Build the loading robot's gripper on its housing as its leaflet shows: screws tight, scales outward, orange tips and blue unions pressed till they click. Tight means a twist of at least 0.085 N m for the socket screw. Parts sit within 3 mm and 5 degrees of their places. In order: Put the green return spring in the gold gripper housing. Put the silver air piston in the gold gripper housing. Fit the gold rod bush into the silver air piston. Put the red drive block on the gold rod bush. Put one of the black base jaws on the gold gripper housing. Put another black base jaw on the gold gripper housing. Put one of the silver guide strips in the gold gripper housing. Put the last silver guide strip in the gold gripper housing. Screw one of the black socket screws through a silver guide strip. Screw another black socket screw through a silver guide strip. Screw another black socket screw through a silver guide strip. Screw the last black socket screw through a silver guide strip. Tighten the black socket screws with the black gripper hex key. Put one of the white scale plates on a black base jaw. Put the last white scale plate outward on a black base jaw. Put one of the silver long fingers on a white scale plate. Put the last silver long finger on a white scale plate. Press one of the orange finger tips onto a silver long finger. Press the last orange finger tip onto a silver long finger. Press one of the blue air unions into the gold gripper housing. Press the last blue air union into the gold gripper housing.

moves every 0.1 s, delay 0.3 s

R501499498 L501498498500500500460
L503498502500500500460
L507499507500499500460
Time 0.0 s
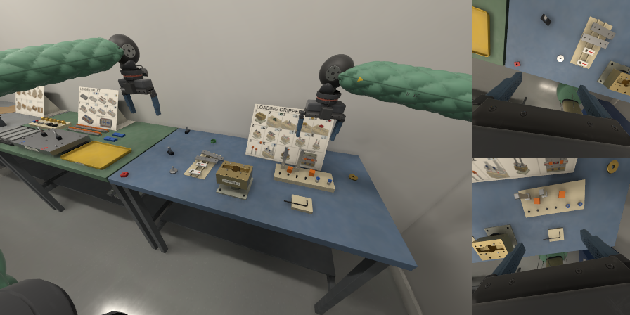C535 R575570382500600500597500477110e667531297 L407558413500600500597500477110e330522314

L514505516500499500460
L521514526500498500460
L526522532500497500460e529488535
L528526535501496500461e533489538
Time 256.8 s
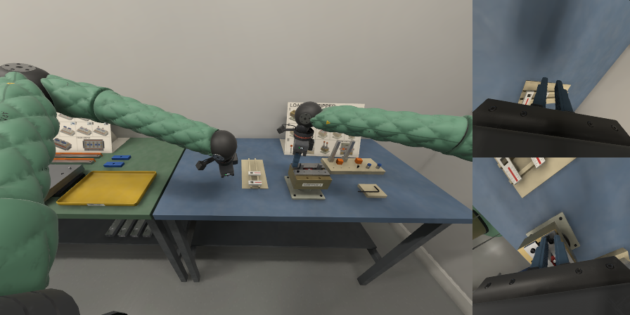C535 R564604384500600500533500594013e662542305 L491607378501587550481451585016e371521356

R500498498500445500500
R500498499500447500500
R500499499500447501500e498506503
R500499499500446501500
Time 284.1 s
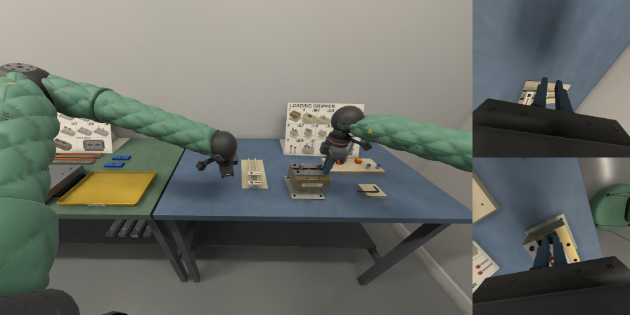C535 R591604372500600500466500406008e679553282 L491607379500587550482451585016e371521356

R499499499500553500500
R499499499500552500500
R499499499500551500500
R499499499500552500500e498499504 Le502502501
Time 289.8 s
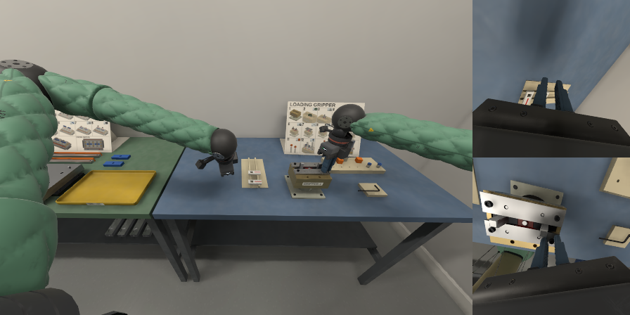C535 R591602372500600500592500540013e679553282 L491606379500587550481451585016e371519355

hold
hold
R499498499500504500500
R499498499500522500500
R499498499500542500500
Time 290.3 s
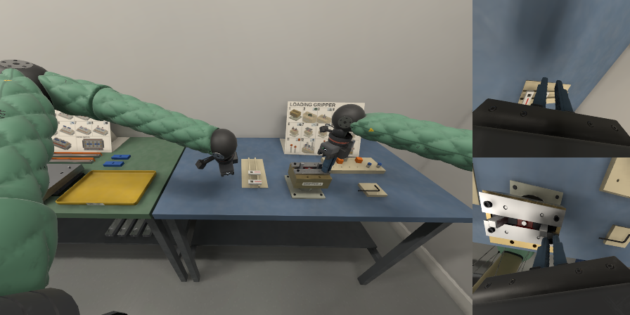C535 R591602372500600500592500540009e679553282 L491606379500587550482451585016e371519355

R499498499500550500500e497500505
R499498499501551500500
R499498499501552500500
R499498499500553500500e498502504
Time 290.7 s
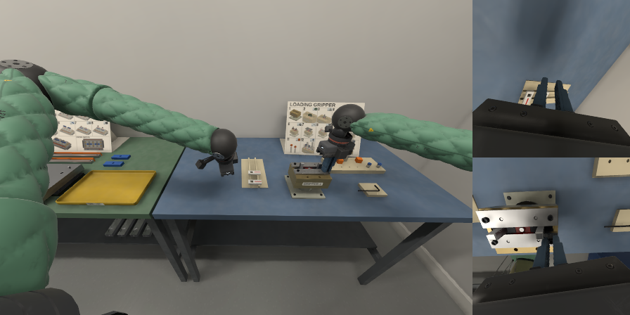C535 R591602372500600500600500507009e679554282 L491606379500587550482451585016e371519355

R499498499500552500500
R499498499500552500500e497499505
R499498499500551500500
R500498499500551500500
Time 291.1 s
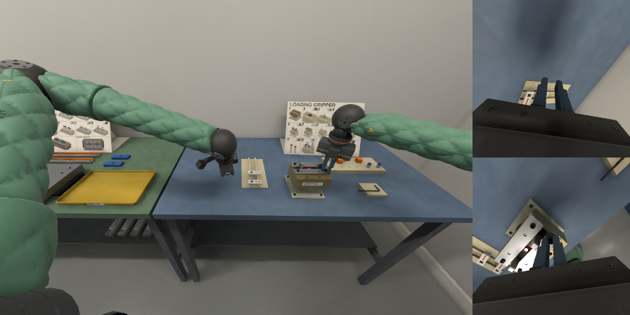C535 R591602372500600500575500434009e679553282 L491606379500587550482451585016e371519355

R500498499500552500500e497501505
R500498499500552499500 Le502505502
R499498499501552499500e497499505
R499498499501552500500
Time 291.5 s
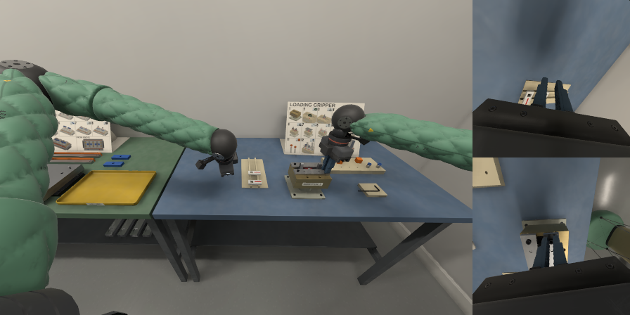C535 R591603372500600500505500400009e679553282 L491606379500587550482451585016e371520355

R499498499500551500500
R500498499500553500500e497500505
R499498499500551500500
R499498499500552500500
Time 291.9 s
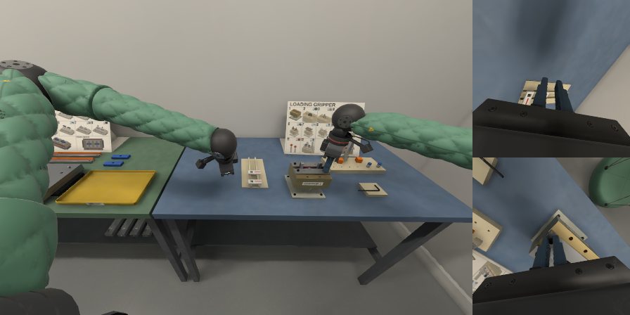C535 R591602372500600500440500420009e679552282 L491606379500587550481451585016e371520355

R499498499500551500500e497500505
R499498499500552500500
R499498499500552499500
R499498499500552499500e499500503
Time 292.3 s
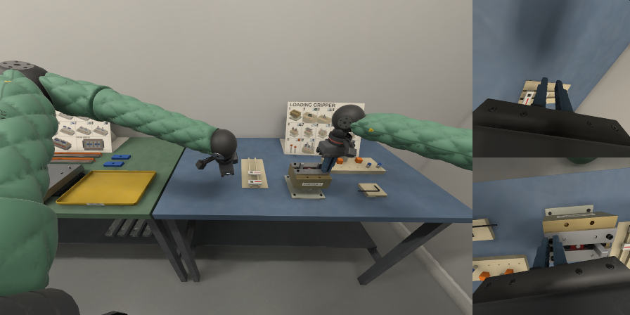C535 R591603372500600500400500497009e679552282 L491606379500587550482451585016e371520355

R499498499500551500500
R499498499500552500500
R499498499500553500500e497500505
R499498499500551500500
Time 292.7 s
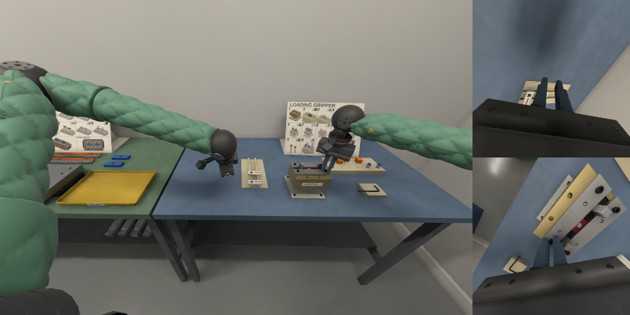C535 R591603372500600500428500570009e679551282 L491606379500587550482451585016e371520355

R499498499500551499500
R499498499500549500500e497500505
R499498499501530500500
R499498499501511500500
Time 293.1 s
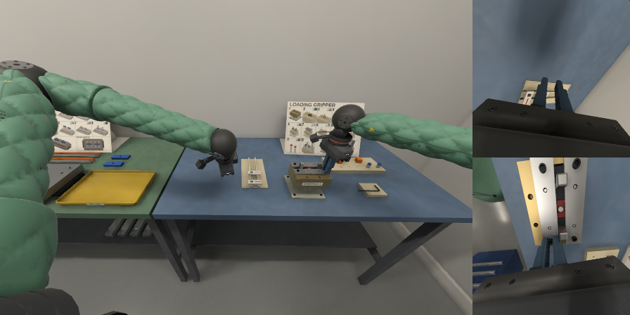C535 R591603372499600500490500599009e679551282 L491606379500587550481451585016e371520355

hold
hold
hold
hold
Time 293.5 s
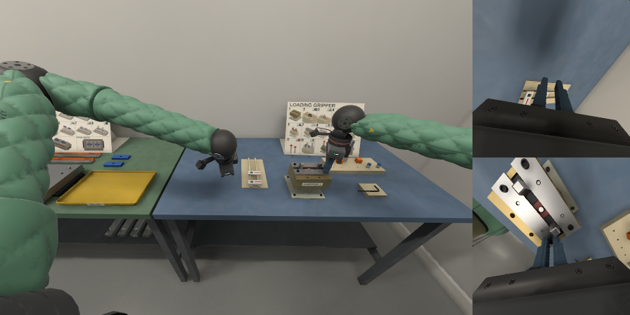C535 R591603372500600500545500589009e679551282 L491606379500587550482451585016e371520356

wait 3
R499497499500500500510
R499497499500500500505
R499498499
R499499499
R499499499500488500500
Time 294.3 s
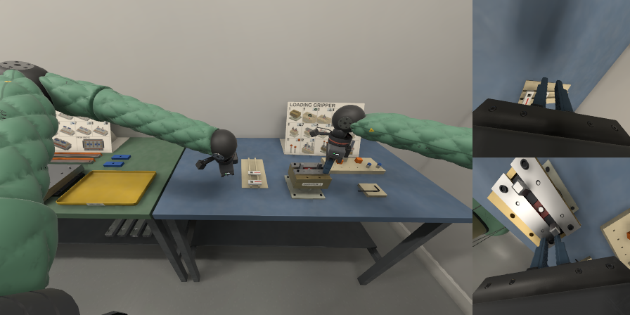C535 R591603372500600500545500589019e679551281 L491606379500587550482451585016e371520356

R499499499500467500500
R500499499500452500500
R500498499500449500500e497502505
R499499499500449500500
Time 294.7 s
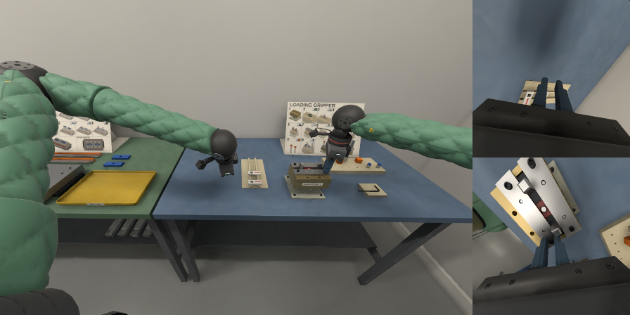C535 R591603372500600500531500595014e679551282 L491606379500587550481451585016e371520356

R499499499500449500500
R500499499500449500500e497502505
R500498499500447500500
R499498499500448500500
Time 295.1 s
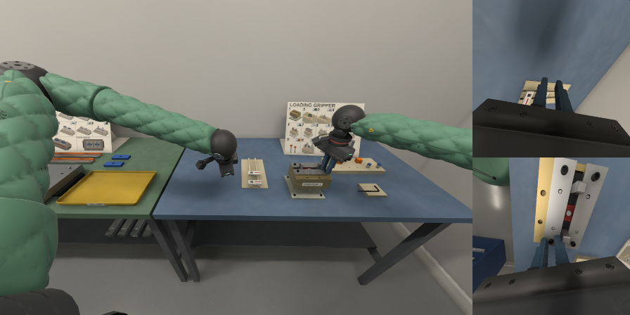C535 R591603372500600500456500590014e679552282 L491606379500587550481451585016e371520356

R499499499500447500500
R499499499500448500500e497501505
R499498499500448500500
R499498499500448500500
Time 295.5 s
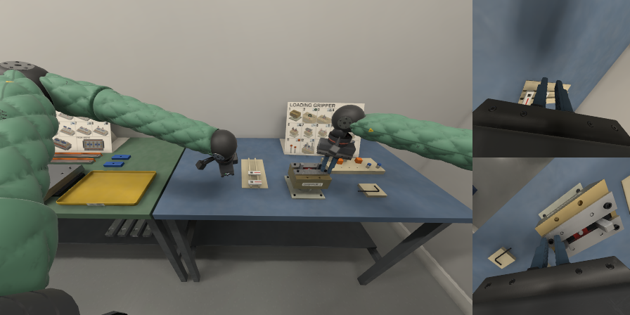C535 R591603372500600500405500531014e679552282 L491606379500587550481451585016e371520356

R500498499500449500500
R500499499500448500500e497502505
R500499499500448500500
R499498499500448500500
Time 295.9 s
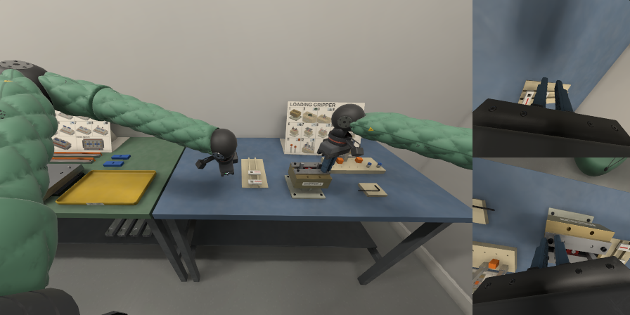C535 R591602372500600500408500462014e679552282 L491606379500587550481451585016e371520355

R499498499500448500500e498503504 Le502504502
R500498499500448500500
R500498499500449500500
R499499499499449500500e499502503
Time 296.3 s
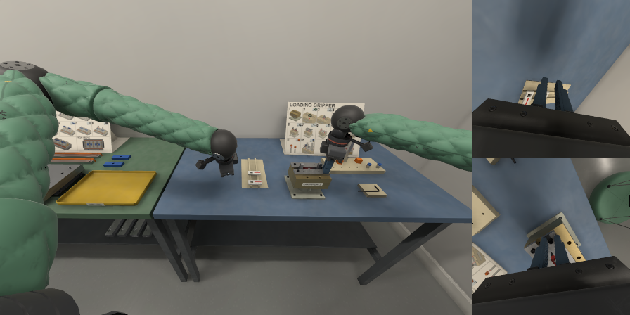C535 R591603372500600500473500404014e679553282 L491606379500587550482451585016e371520356

R499499499499447500500
R499498499500448500500
R499498499500448500500e497502505
R500499499500449500500
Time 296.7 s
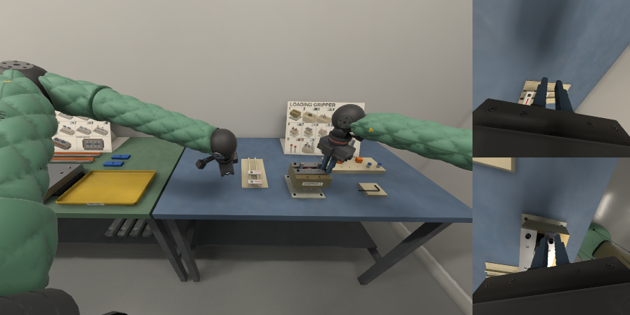C535 R591602372500600500549500413014e679553282 L491605379500587550481451585016e371520355

R500499499500448500500
R499499499500447500500e497503505
R499498499500448500500
R499498499500460500500
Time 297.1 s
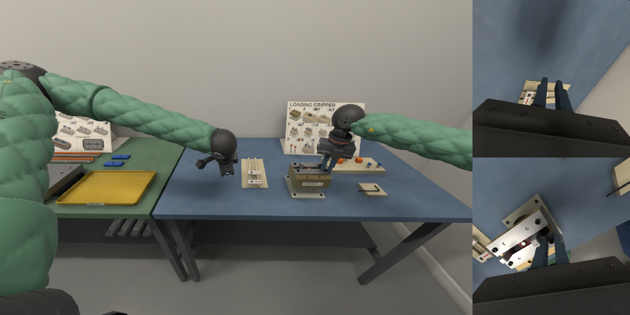C535 R591602372500600500597500475014e679553282 L491606379500587550481451585016e371520355

R500499499500482500500
hold
hold
hold
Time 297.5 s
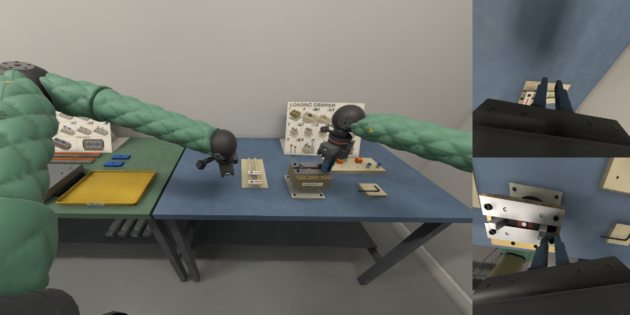C535 R591603372500600500592500539014e679554282 L491606379500587550482451585016e371520356

R499499499500500500486
hold
R499498499
hold
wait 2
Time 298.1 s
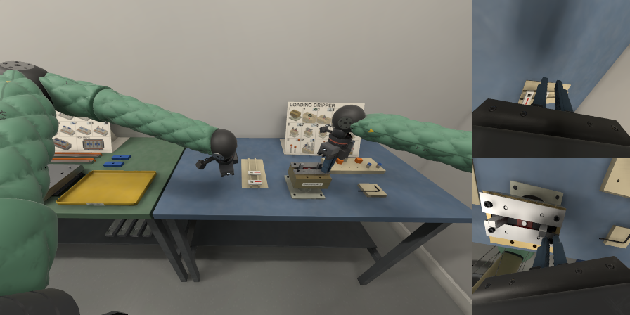C535 R591603372500600500592500540008e679555282 L491606379500587550481451585016e371520356

R499498499500512500500
R499498499500533500500e497499505 Le502503502
R499498499500547500500
R499498499500551500500
R499498499500552500500e497500505
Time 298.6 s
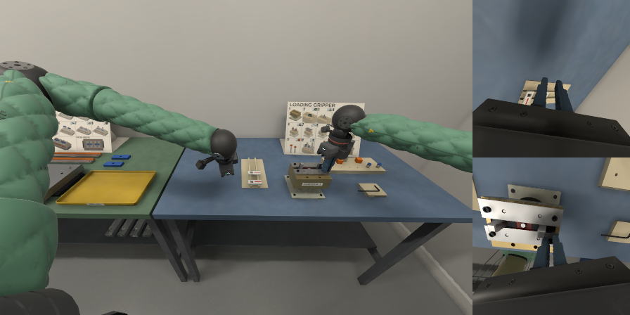C535 R591603372500600500597500526008e679555282 L491606379500587550481451585016e371520355

R499498499500551500500
R499498499500553500500
R499498499500552500500e496500506
R499498499500553499500
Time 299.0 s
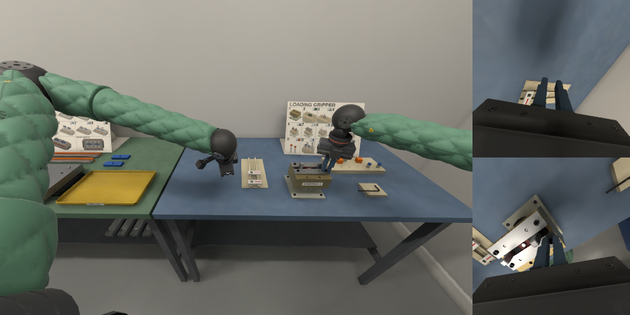C535 R591603372500600500587500450008e679554282 L491606379500587550481451585016e370520355

R499498499500551499500
R499498499500551500500
R499498499501551500500e498501504
R499498499501553500500
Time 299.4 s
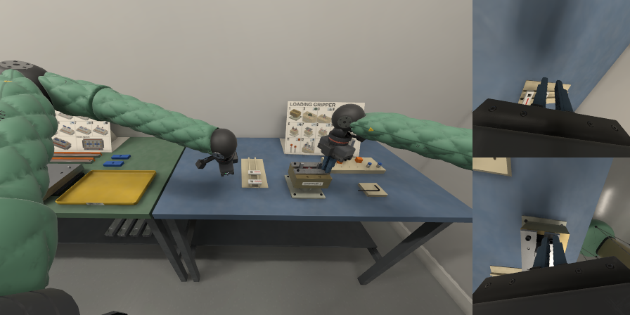C535 R591602372500600500534500406008e679553282 L491606379500587550481451585016e370520355

R499498499500552500500e497498503
R499498499500551500500
R499498499500551500500
R499498499501553500500
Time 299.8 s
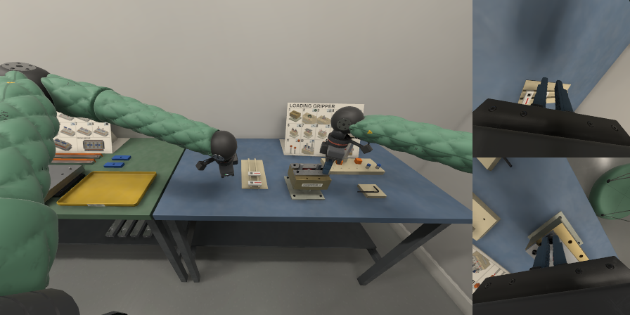C535 R591604372500600500447500415008e679554282 L491607379500587550482451585016e371520356

R499498499501552500500e497499505
R499498499500552500500
R499498499500553500500
R499498499500551500500e497500505 Le502504501
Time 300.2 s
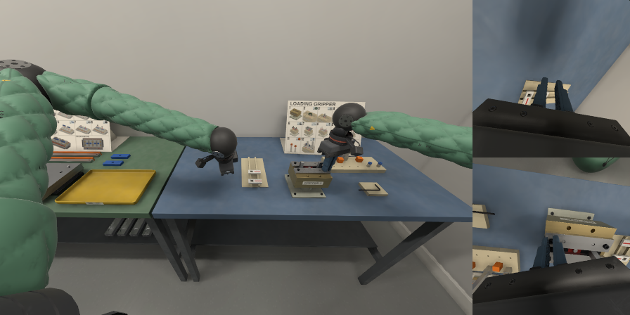C535 R591602372500600500403500477008e679552282 L491605379500587550481451585016e370520355

R499498499500551500500
R499498499500552500500
R499498499500552500500
R499498499500553500500e497499505
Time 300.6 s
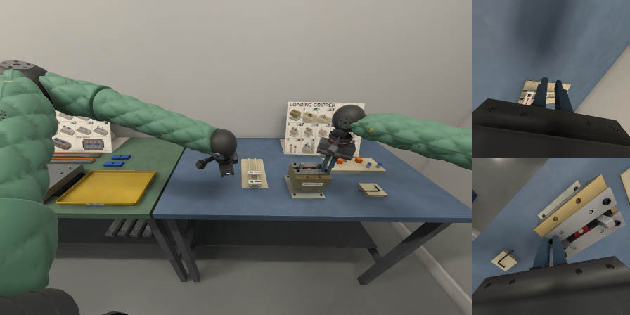C535 R591602372499600500416500554008e679551282 L491606379500587550482451585016e371519355

R499498499500551500500
R499498499500552500500
R499498499500552500500e497499505
R499498499500541500500
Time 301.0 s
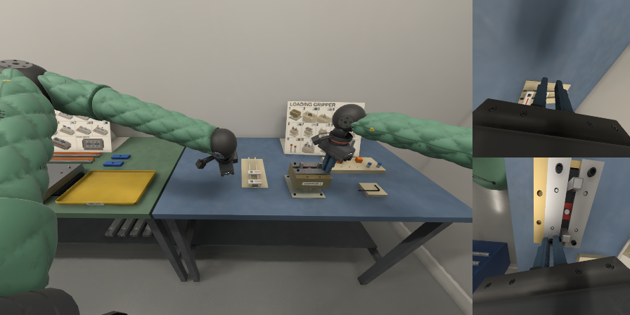C535 R591602372499600500470500595008e679551281 L491605379500587550482451585016e371519355

R499498499500519500500
R499498499500504500500
hold
hold
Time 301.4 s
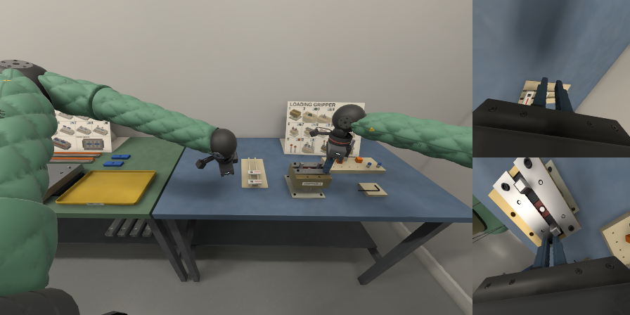C535 R591603372500600500544500590008e679550281 L491606379500587550482451585016e371519355

R499498499500500500510
R499498499500500500505
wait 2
R499498499500488500500
R499498499500467500500
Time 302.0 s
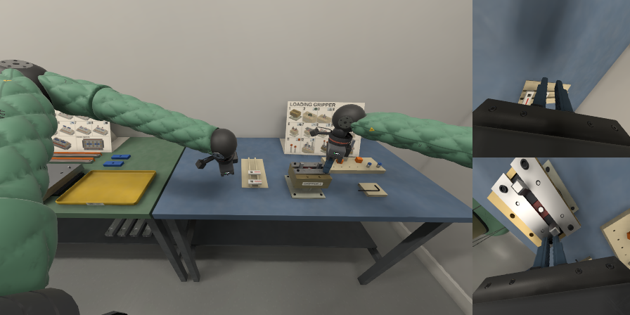C535 R591602372500600500545500589009e679550281 L491606379500587550482451585016e371519355

R500498499500453500500
R500498499500449500500e498503504
R499499499500448500500
R499499499500448500500
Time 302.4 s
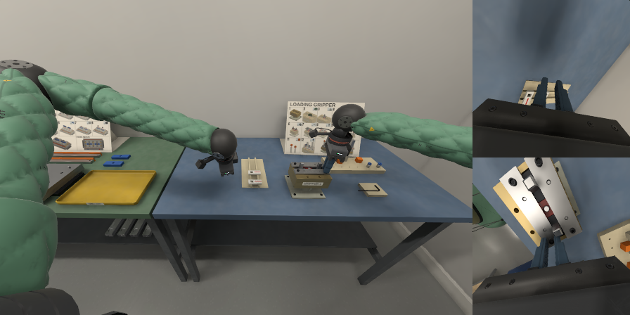C535 R591602372500600500522500597013e679550282 L491606379500587550481451585016e371519355

R499499499500448500500e498501504
R500499499500449500500
R500498499500448500500
R499498499500448500500
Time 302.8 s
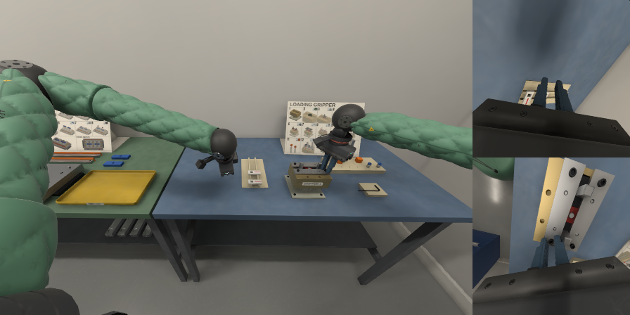C535 R591602372500600500446500584013e679552282 L491606379500587550481451585016e371520355

R499499499500449500500e498501504
R499499499500448500500
R500498499500449500500
R500498499500449500500
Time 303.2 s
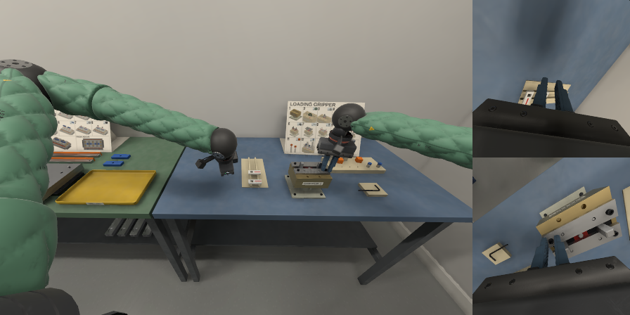C535 R591602372500600499405500530013e679552282 L491605379500587550481451585016e371519355

R500498499500449500500e498502504
R499498499500449500500
R499499499500447500500
R499500499500447500500e497503505
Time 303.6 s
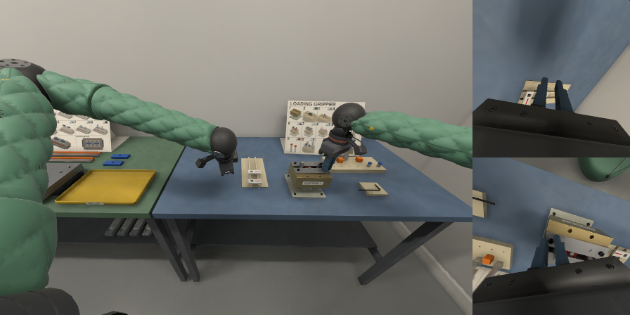C535 R591601372500600500417500444013e679552282 L491605379500587550481451585016e371519355

R500498499500449500500
R500498499499449500500
R499499499499447500500e499503503
R499498499500448500500
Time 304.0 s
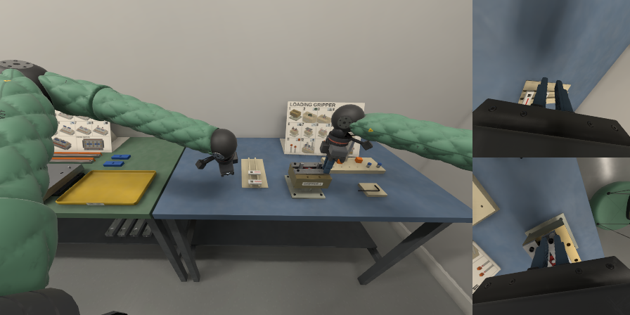C535 R591603372501600500483500401013e679553282 L491606379500587550482451585016e371520355

R499498499500448500500
R499498499500447500500e497502505
R500499499500448500500
R500498499500449500500
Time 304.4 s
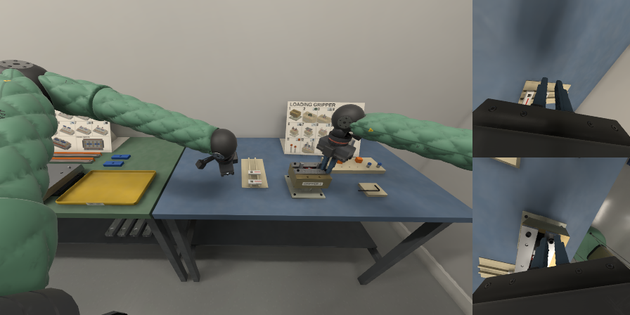C535 R591602372500600500557500418013e679553282 L491606379500587550481451585016e371520355

R499499499499448500500
R499499499499449500500e497502505
R499499499500460500500
R499498499500481500500
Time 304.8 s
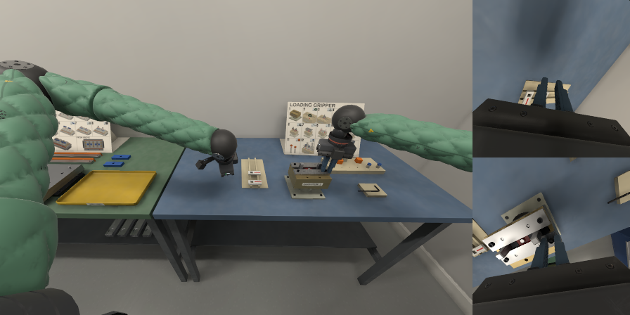C535 R591603372500600501599500485013e679554282 L491606379500587550482451585016e371520356

R499498499500495500500
hold
R500499499
R500499499500501500487
